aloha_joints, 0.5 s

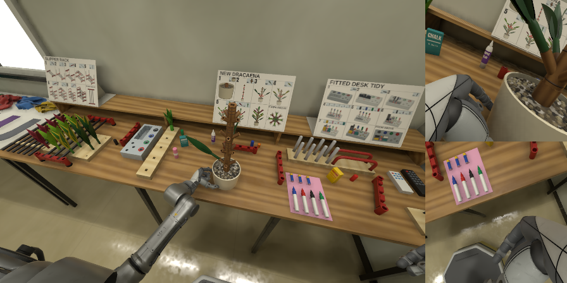R joints 33 122 -75 123 -48 45 -139, 297 -391 270, -35 75 -55, 47 -37 -80, 14, tips 15 29 134, 16 72 136, 7 47 80, -11 44 71. L joints -3 11 -23 105 11 -32 67, 578 105 31, 33 -78 -53, -92 -39 0, 45, tips 12 -12 134, 14 -98 135, 7 -47 73, -10 -45 65. Torso joints 750. Base. Camera 133 19 714, 71 16 -69, 22 -98 0
[-0.061, 0.200, -0.407, 1.827, 0.195, -0.555, 1.168, 0.43, 0.012, -0.012, 0.134, 0.014, -0.098, 0.135, 0.007, -0.047, 0.073, -0.010, -0.045, 0.065, 0.584, 2.134, -1.301, 2.152, -0.845, 0.792, -2.428, 0.13, 0.015, 0.029, 0.134, 0.016, 0.072, 0.136, 0.007, 0.047, 0.080, -0.011, 0.044, 0.071, 0.750, 0.000, 0.000, 0.000]

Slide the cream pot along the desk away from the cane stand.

[-0.054, 0.154, -0.443, 1.813, 0.133, -0.559, 1.194, 0.29, 0.007, -0.014, 0.133, 0.017, -0.088, 0.136, 0.007, -0.047, 0.073, -0.010, -0.045, 0.065, 0.584, 2.134, -1.302, 2.151, -0.843, 0.793, -2.431, 0.14, 0.016, 0.029, 0.134, 0.017, 0.073, 0.135, 0.007, 0.047, 0.080, -0.011, 0.044, 0.071, 0.750, 0.000, 0.000, 0.001]
